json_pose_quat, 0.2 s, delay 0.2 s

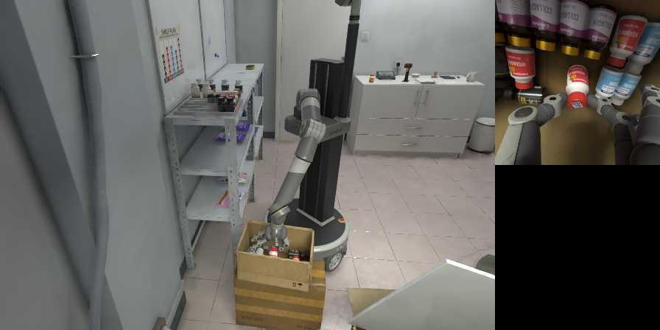R 515 243 469, -4 -17 -99, 73 -68 8, 30, tips 0 -29 176, 30 114 166, 0 25 178, -30 115 165. Base. Camera 1325 1140 1577, -53 -72 -46, -80 60 -3
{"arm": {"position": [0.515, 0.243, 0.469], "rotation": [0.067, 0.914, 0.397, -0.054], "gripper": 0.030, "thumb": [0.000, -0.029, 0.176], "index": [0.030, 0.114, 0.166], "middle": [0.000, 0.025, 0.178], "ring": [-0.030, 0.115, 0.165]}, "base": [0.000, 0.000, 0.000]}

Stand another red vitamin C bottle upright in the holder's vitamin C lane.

{"arm": {"position": [0.529, 0.256, 0.564], "rotation": [0.036, 0.914, 0.396, -0.077], "gripper": 0.016, "thumb": [0.000, -0.024, 0.175], "index": [0.030, 0.111, 0.168], "middle": [0.000, 0.020, 0.177], "ring": [-0.030, 0.111, 0.168]}}
